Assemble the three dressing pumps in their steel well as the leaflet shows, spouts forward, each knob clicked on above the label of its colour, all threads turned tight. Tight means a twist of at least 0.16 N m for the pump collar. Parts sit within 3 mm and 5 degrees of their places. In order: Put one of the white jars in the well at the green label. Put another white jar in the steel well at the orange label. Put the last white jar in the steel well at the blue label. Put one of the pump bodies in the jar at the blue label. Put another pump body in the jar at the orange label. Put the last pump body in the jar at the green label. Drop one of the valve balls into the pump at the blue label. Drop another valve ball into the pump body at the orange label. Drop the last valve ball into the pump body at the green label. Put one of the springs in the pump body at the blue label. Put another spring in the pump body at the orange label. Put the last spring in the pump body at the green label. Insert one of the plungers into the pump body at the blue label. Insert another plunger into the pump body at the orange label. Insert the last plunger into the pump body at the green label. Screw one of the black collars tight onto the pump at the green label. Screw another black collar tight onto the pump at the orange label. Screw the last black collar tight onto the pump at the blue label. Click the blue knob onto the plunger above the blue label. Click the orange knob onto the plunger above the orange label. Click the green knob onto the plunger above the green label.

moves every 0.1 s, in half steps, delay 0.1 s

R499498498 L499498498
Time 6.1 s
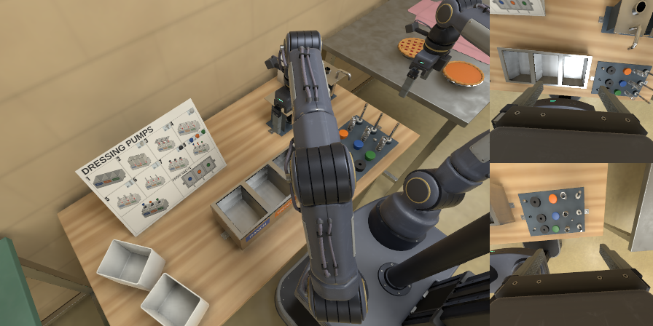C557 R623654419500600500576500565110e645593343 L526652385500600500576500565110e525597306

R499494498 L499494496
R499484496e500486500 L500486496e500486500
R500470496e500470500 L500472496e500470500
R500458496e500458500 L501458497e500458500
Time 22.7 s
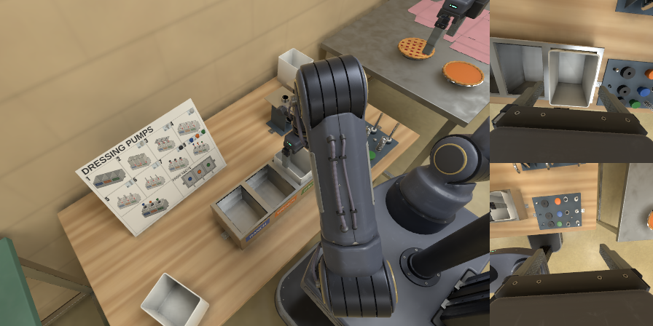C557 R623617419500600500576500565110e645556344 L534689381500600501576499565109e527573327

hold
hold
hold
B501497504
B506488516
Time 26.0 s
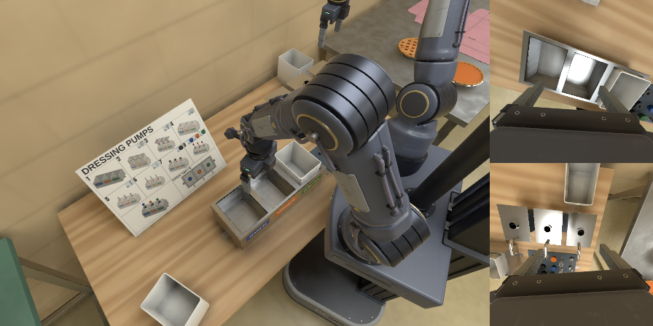C557 R567659492500600499564501577110e607569436 L499679350500600501560500580109e526561302

R446590570503514501500 L459472400500508500500
R446588572503514501500 L459472400498508501500
R448582571503514501500 L461470399497510499500
R451576566503512501500 L459470400498510501500
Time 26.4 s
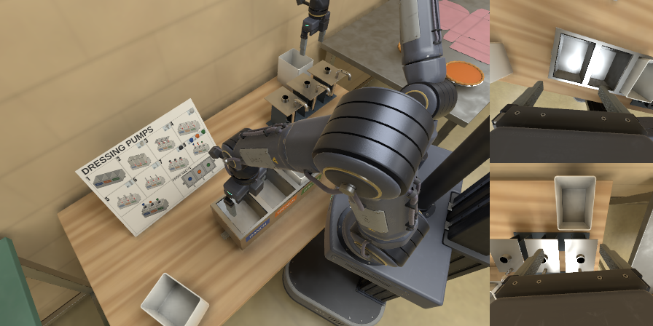C557 R555678507500600499572500570110e594586450 L490673330500600501565500576109e531559288

R458566557503508501500 L459468400500510500500
R468552545503504501500 L460468402500510500500
R478534532 L460468402498510501500
R486520520 L460468402498510501500
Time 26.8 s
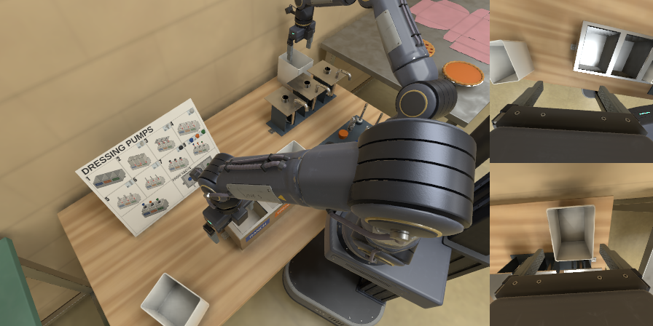C557 R547691518500600500575500566110e586602457 L481666309500600501571499571109e536558279

R493506509 L461466404498508501500
R498502501500502500500 L461466404500508500500
L467470414
R502498499500500500500 L472474427
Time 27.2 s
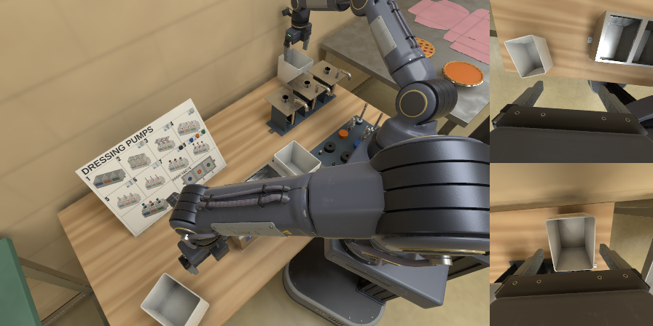C557 R546693520500600500576500565110e585605458 L473659289500600501575499566109e538559276

L480480448498502501500
L488488468
L494494483
R501498497
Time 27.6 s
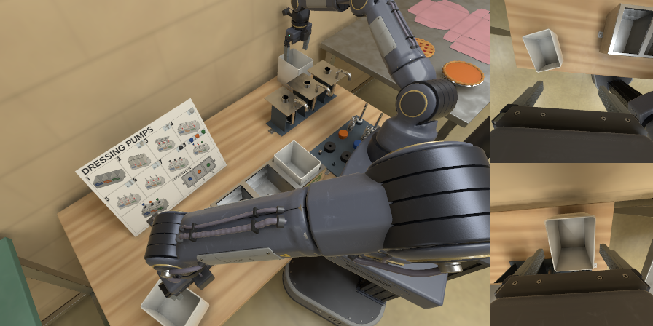C557 R546693520500600500575500566110e585605458 L469656280500600500576500565109e537559276

hold
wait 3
L502500499
R502496499 L503500501
hold
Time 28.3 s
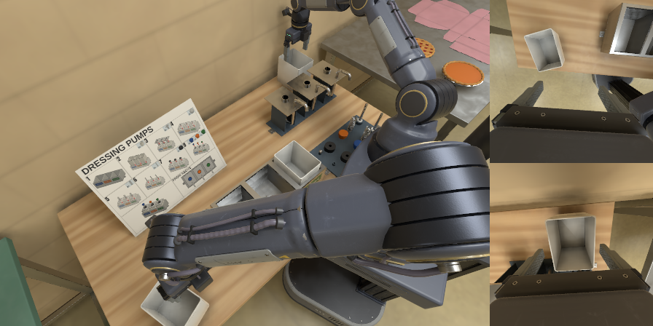C557 R546693520500600500575500566110e585605458 L469656280500600500576500565109e537559276

hold
R501498497
hold
R503506497
R506518498
R507532497500502500500
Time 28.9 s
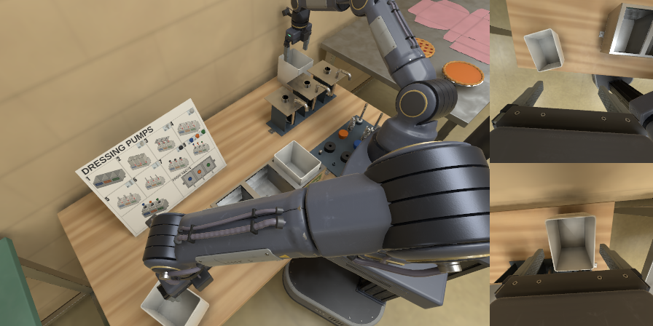C557 R546693520500600500575500566110e585604458 L469656280500600500576500565109e537559276

R506542498
R504540499
R502530499
R502516499
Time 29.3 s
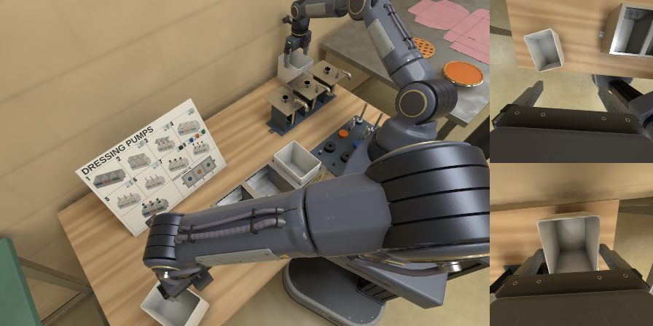C557 R547702520500600500576500565110e584609460 L469656280500600500576500565109e537559276

hold
hold
R501498497500500500480
hold
hold
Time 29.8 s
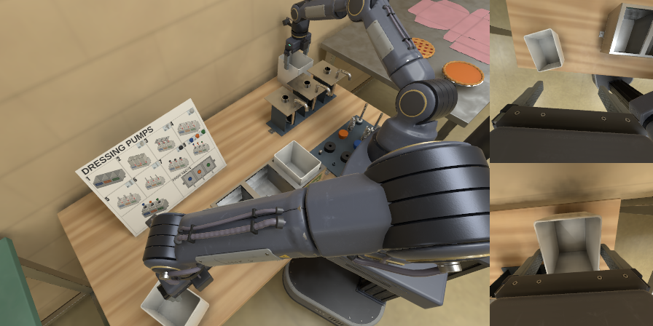C557 R547703520500600500576500565110e584610460 L469656280500600500576500565109e537559276

hold
hold
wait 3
R502478499
R501452497
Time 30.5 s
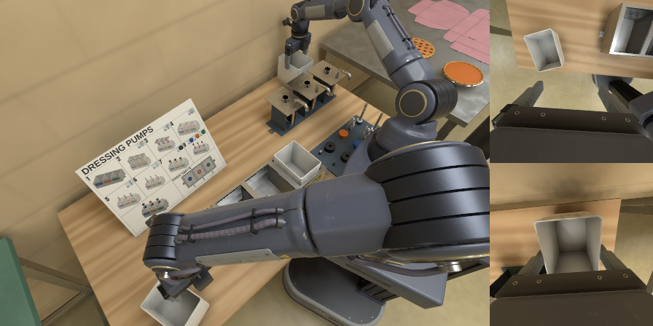C557 R547702519500600500576500565099e584609460 L469656280500600500576500565109e537559276

R499420498
R500400494
R499388487
R496384478
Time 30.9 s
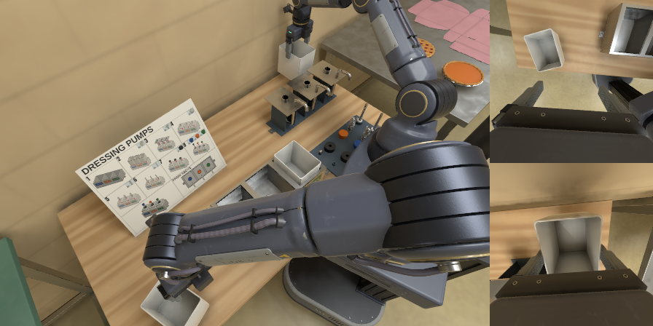C557 R546684519500600500576500565099e586599456 L469656280500600500576500565109e537559276

R494386468
R492392458
R490400442
R486410426
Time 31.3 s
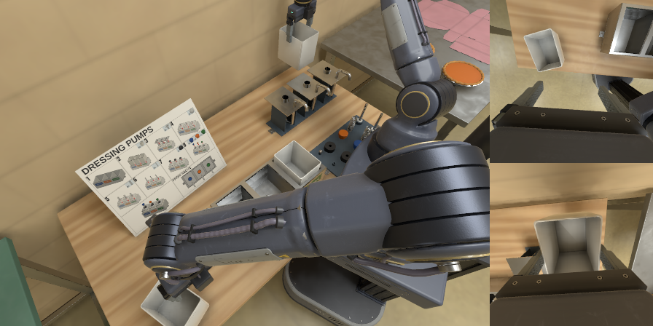C557 R545661510500600500576500565099e589585448 L469656280500600500576500565109e537559276

R483428410
R479444401e528444451
R478462393
R477474391
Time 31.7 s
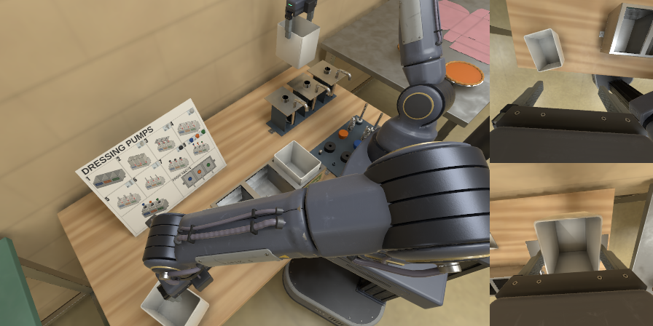C557 R540649490500600500576500565099e595572437 L469656280500600500576500565109e537559276

R476486389
R476492387
R478498386
R478500386
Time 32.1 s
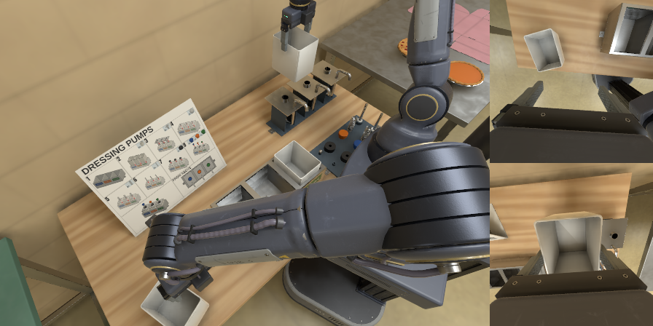C557 R535648467500600500576500565099e598565428 L469656280500600500576500565109e537559276

R477502385
R476504387
R476506387
R478508386
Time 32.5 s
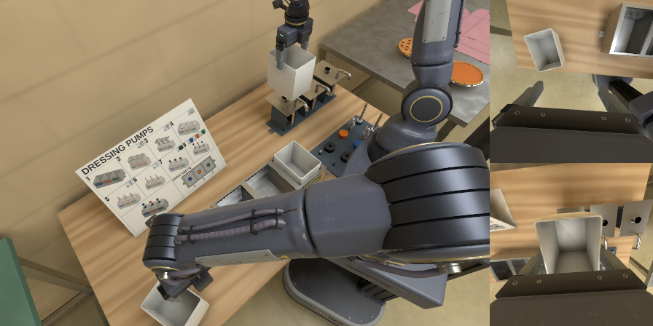C557 R529649443500600500576500565099e599562422 L469656280500600500576500565109e537559276

R478510386
R478510388
R478512386
R476512389
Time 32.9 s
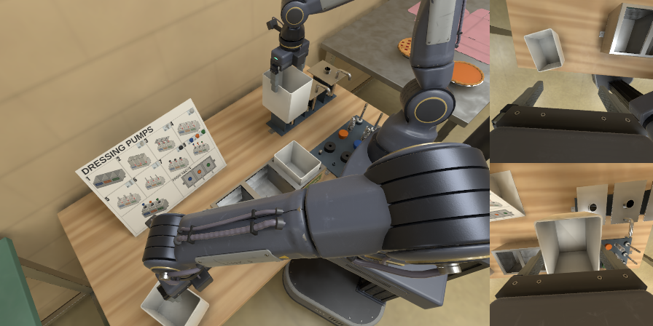C557 R524652419500600500576500565099e595560417 L469656280500600500576500565109e537559276

R476512389
R478512388500498500500
R478512386
R476512389
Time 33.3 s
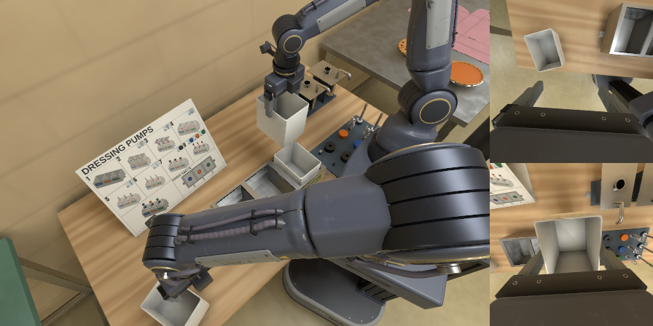C557 R518655396500600501576499565099e586561412 L469656280500600500576500565109e537559276

R478516388
R479520390
R478528393
R480536398
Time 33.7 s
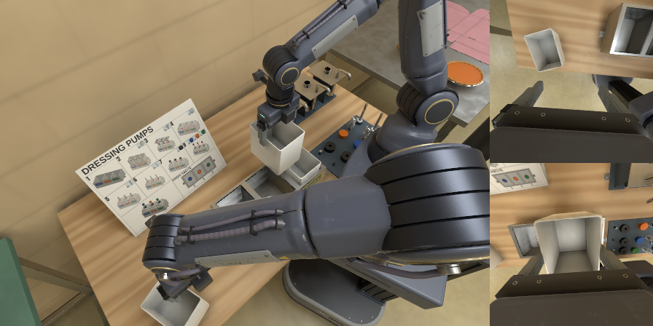C557 R513660372500600501576499565099e575563402 L469656280500600500576500565109e537559276

R484548420
R491554443e451526472
R496548472e463522487
R501532491
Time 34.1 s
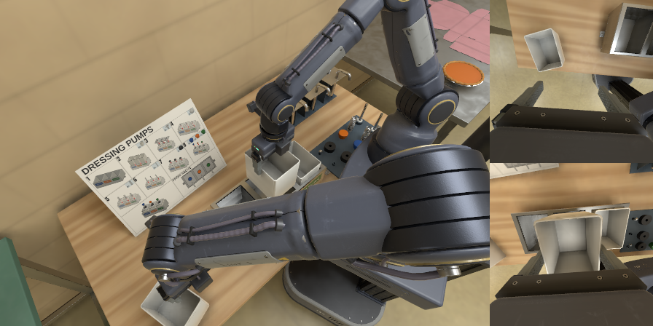C557 R510671359500600501576499566099e564568395 L468656280500600500576500565109e537559276

R503516501
hold
hold
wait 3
R503498503
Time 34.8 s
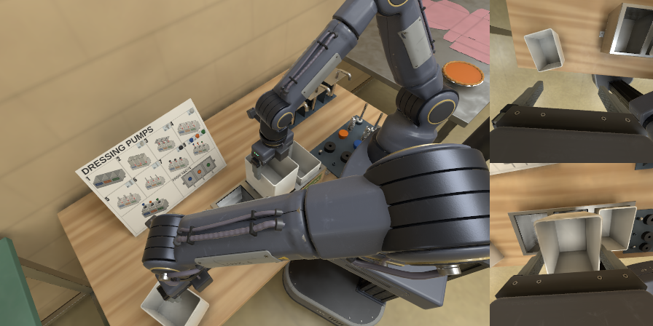C557 R510673359500600501576500566099e563568394 L469656280500600500576500565109e537559276

hold
hold
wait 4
R504508505
R505518507498502501500
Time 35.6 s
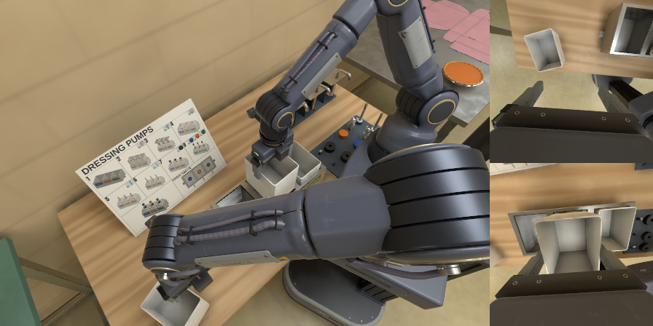C557 R510674360500600500575500566099e563569395 L469656280500600500576500565109e537559276

R504522505
R503516501
R503508501
hold
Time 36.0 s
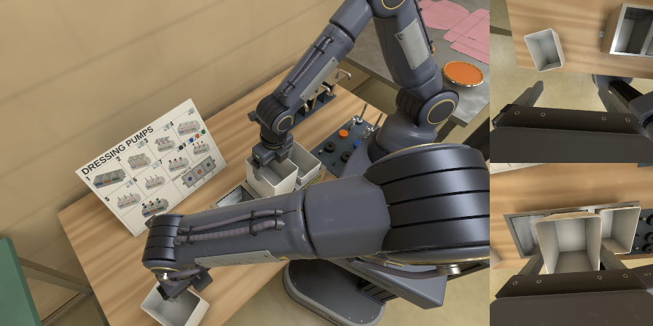C557 R510678361500600500576500565099e562570395 L469656280500600500576500565109e537559276

hold
hold
R502512499
R502528499
R504550500
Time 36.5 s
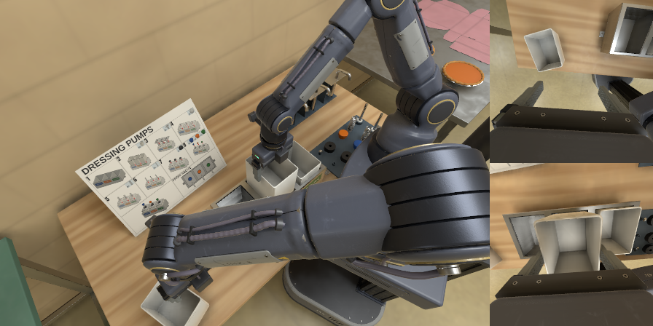C557 R510680360500600500576500565099e560571394 L469656280500600500576500565109e537559276

R503562501
R503566501
R503562501
R503550501
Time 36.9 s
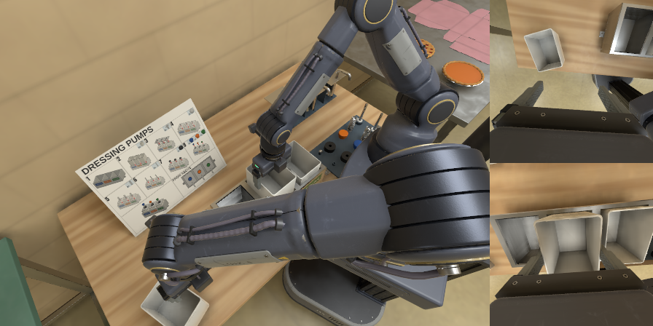C557 R510693360500600500576500565099e553577391 L469656280500600500576500565109e537559276

R504534500
R503522501
R503514501
R503508501
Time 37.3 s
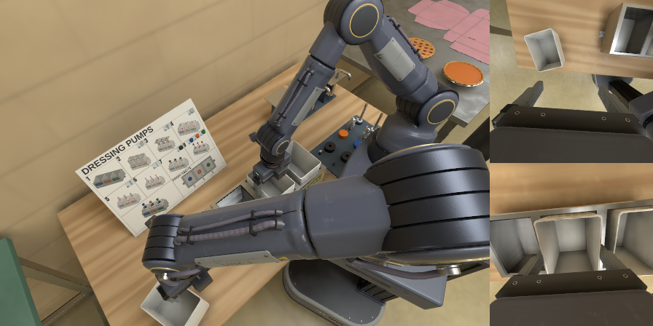C557 R510700361500600500576500565099e550580390 L469656280500600500576500565109e537559276

hold
hold
R503500501500500500510
hold
hold
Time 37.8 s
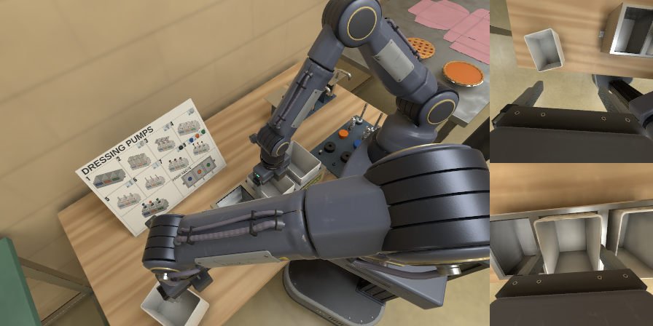C557 R510701361500600500576500565099e549581389 L469656280500600500576500565109e537559276

hold
hold
hold
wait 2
R502478499 L495510498500498500500
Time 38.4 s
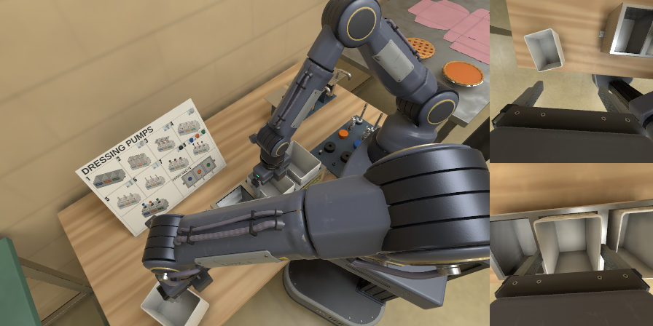C557 R510701361500600500576500565109e549581389 L469656280500600500576500565109e537559276

R503456501 L484526493500496500500
R503428503 L468548489500490500500
R508408510 L456564485500482500500
R518404530e561452543 L442576482500476500500
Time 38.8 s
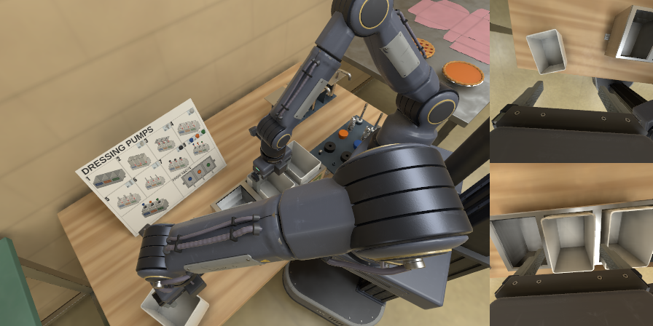C557 R511688361500600500576500565109e557573392 L462666277501600500571499571109e527563278

R532412550 L432582479499472503500
R544432571 L435582480499472503500
R551454583 L443576481501476502500
R557472592 L456566485501482502500
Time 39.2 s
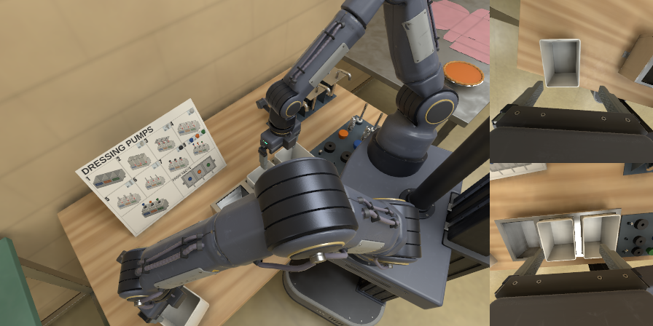C557 R519673374500600500576500565109e572564403 L448683273501600500556499583109e509574281

R559482597 L466556490499486503500
R559488597 L481538495
R559492597 L490524495
R558494595 L496510500500500500500
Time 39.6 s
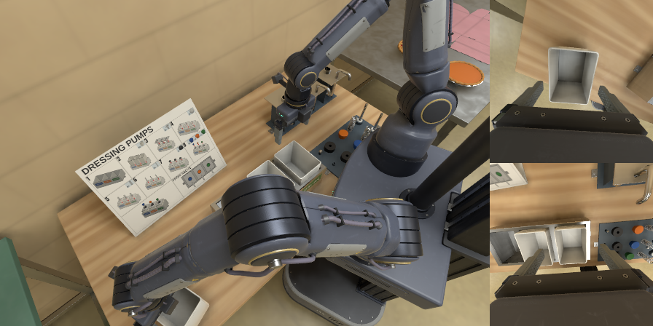C557 R531670395500600500576500565109e588560413 L443692271500600500551500586109e501582281

R558492595
R559488597
R559486597
R558482595 L502498499
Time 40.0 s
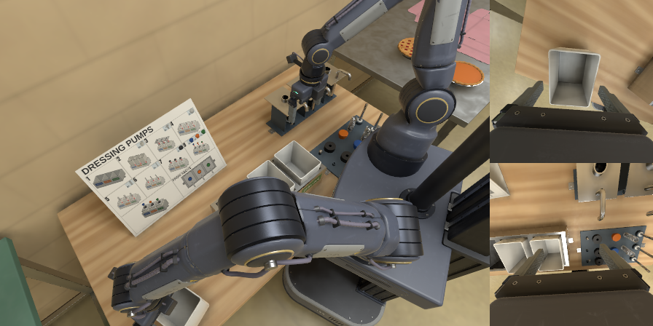C557 R542668415500600500576500565109e602559417 L443693271500600500551500586109e501582281

R558478595
R558476594
R558474594
R558474594
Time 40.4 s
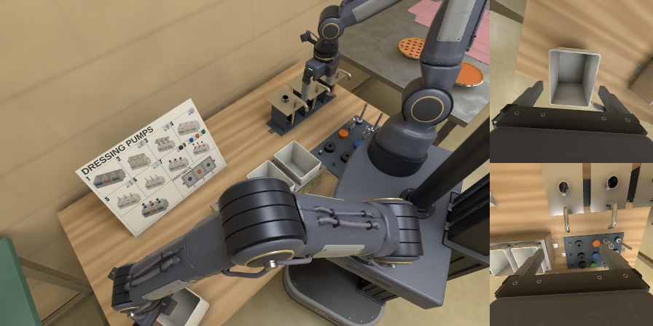C557 R554664434500600499576500565109e615558416 L442693271500600500551500586109e500582281

R556474594
R555476592
R556478596
R559482597
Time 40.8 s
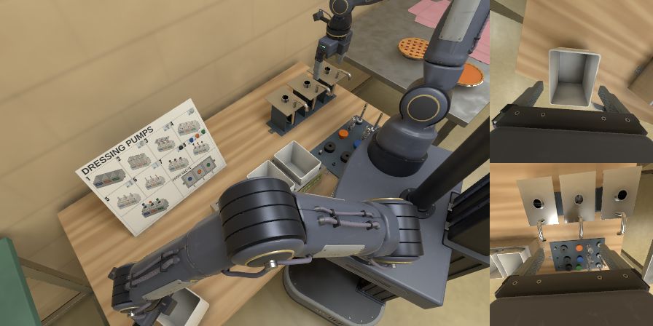C557 R566659454500600499576500565109e620558416 L442693271500600500551500586109e500582281

R558486594
R551490583
R544492571
R533494552
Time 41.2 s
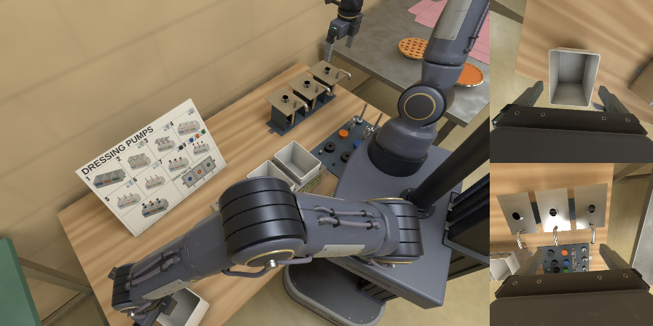C557 R576656472500600499576500565109e618559418 L442693271500600500551500586109e500582281

R521496533
R510498515
hold
hold
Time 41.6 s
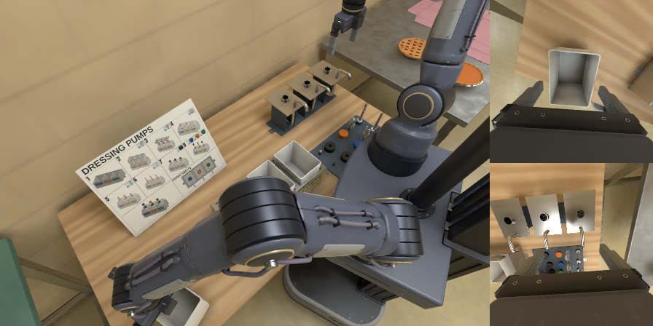C557 R579656476500600500576500565109e618559420 L442693271500600500551500586109e500582281

hold
hold
hold
R501500497
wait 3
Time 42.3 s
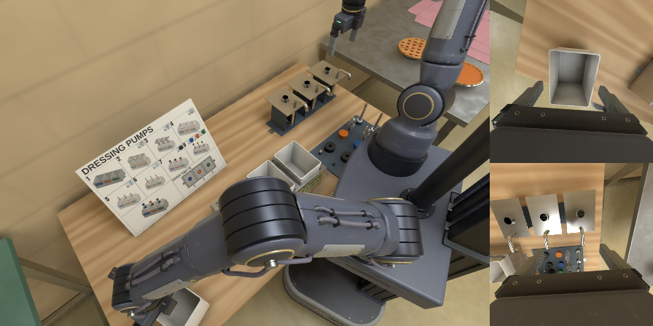C557 R579656476500600500576500565109e618559420 L442693271500600500551500586109e500582281

L501512502
L501526502
L501538502
L500540500501502502500
L500534500
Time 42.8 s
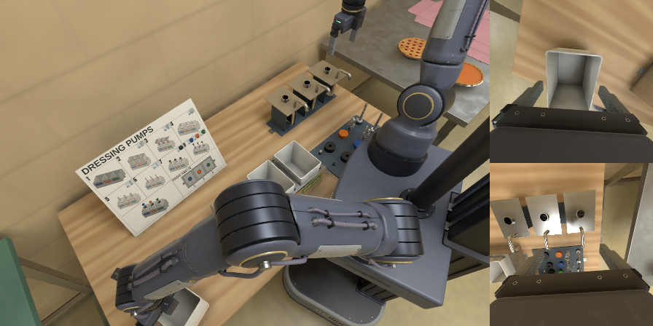C557 R579656476500600500576500565109e618559420 L442699272500600500551500586109e497586281

L502522499
L502510499
L502502499
hold
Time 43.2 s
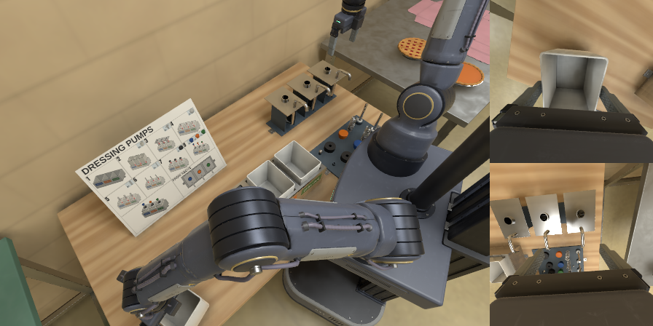C557 R579656476500600500576500565109e618559420 L442703272500600500552500586109e496588281

L502498499500500500480
hold
hold
hold
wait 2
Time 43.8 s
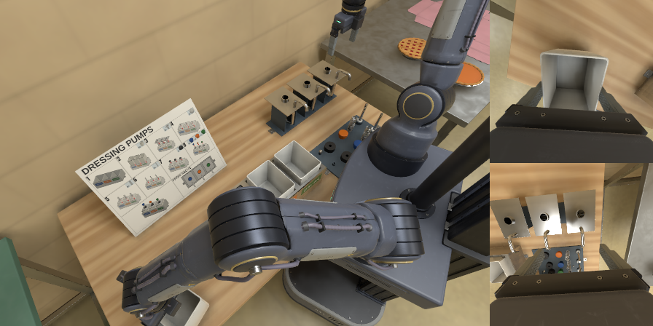C557 R579656476500600500576500565109e618559420 L442703272500600500552500586099e496588281

hold
hold
L502480499
L503460501
L509434512
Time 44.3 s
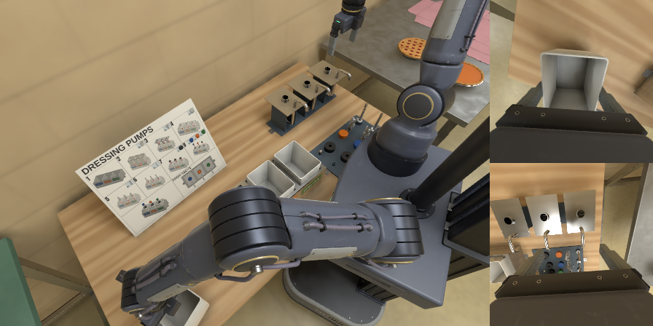C557 R579656476500600500576500565109e618559420 L442700272500600500552500586099e498586281

L519420527500504500500
L531416548500508500500
R502500499 L542426563500510500500
L550436573500512500500
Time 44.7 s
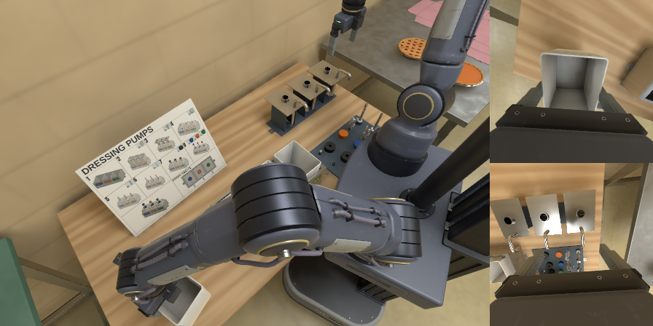C557 R579656476500600500576500565109e618559420 L448684281500600500555500583099e508574284

L554446578500512500500
L555462582502512499500
L557474587502512499500
L560482588500512500500
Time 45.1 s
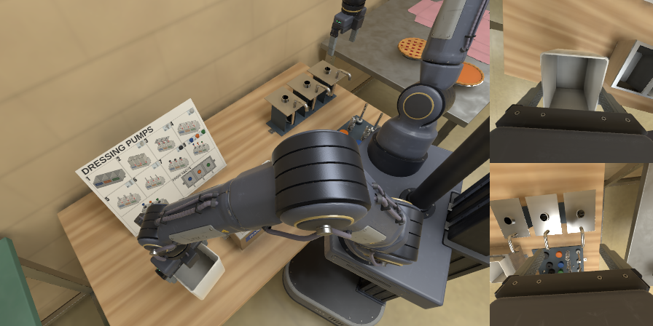C557 R579656476500600500576500565109e618559420 L459676298500600500562500578099e518566287

L560482588500512500500
L560478588501514497500
L557474587501514497500
L557472585500512500500
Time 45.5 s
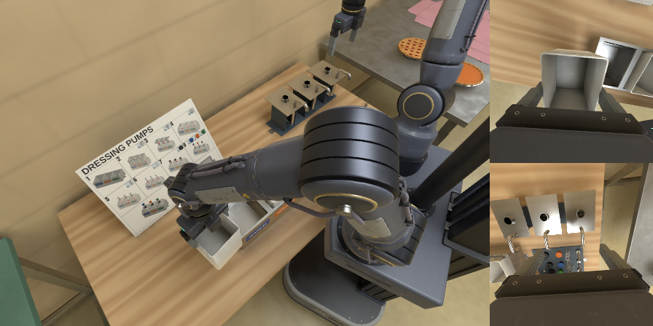C557 R579656476500600500576500565109e618559420 L471672316500600500570500572099e524562290

L557472587501512502500
L557478585502510499500
L554486578502508499500
L543504561500506500500
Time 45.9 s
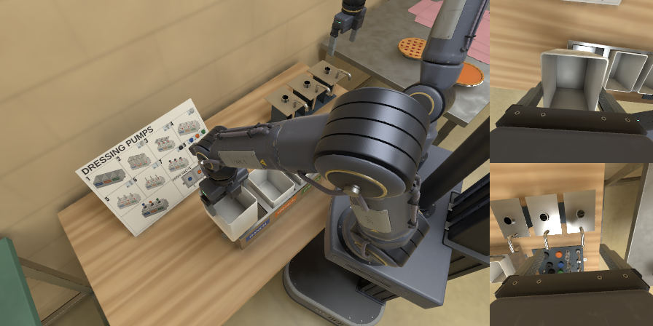C557 R579656476500600500576500565109e618559420 L483667334500600500575500567099e529559294

L531518542
L517524521
L507524508
L502514499
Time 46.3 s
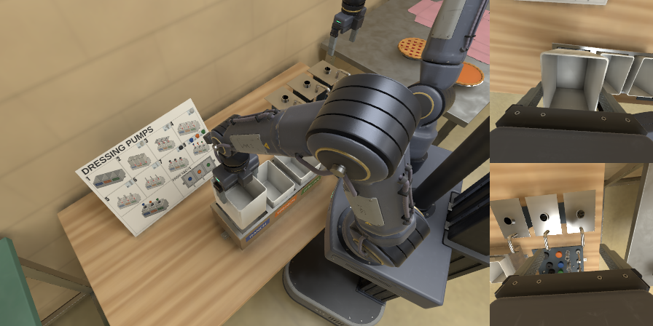C557 R579656476500600500576500565109e618559420 L487672340500600500575500566099e527560299

hold
L501498497
hold
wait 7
L502508499500502500500
